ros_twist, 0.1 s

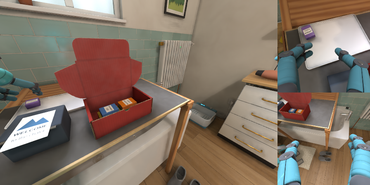R 482 -398 236, 45 63 -63, 81 -58 0, 126, tips 0 -75 146, 12 74 147, -12 74 147. L 469 441 119, 59 20 -78, 33 -95 0, 57, tips 0 38 145, 12 -36 146, -12 -37 146. Base. Head 4 27. Camera 199 6 279, 89 6 -46, 7 -100 0

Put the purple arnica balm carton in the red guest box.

right_twist: {linear: {x: 0.000, y: 0.000, z: 0.000}, angular: {x: 0.00, y: 0.00, z: 0.00}}
right_gripper: {position: 0.126}
right_thumb: {thumb_x: 0.000, thumb_y: 0.000, thumb_z: 0.000}
right_index: {index_x: 0.000, index_y: 0.000, index_z: 0.000}
right_middle: {middle_x: 0.000, middle_y: 0.000, middle_z: 0.000}
left_twist: {linear: {x: 0.085, y: 0.112, z: -0.035}, angular: {x: -0.10, y: 0.12, z: 0.74}}
left_gripper: {position: 0.057}
left_thumb: {thumb_x: 0.000, thumb_y: 0.000, thumb_z: 0.000}
left_index: {index_x: 0.000, index_y: 0.000, index_z: 0.000}
left_middle: {middle_x: 0.000, middle_y: 0.000, middle_z: 0.000}
cmd_vel: {linear: {x: 0.000, y: 0.000}, angular: {z: 0.00}}
head: {pan: 0.00, tilt: 0.00}
